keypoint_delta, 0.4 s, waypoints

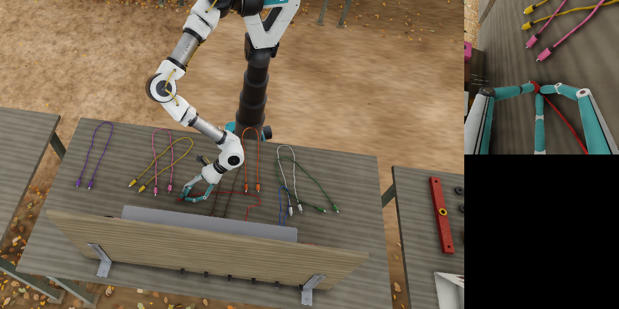R -116 1414 663, -64 71 -29, 64 71 29, 12, tips 0 -22 199, 8 -1 197, -7 -1 197. Base. Camera 1426, 5 85 53, 100 -5 0

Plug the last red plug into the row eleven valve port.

R519461532497495495502502498t500500500i482498493m519498493 B500500500
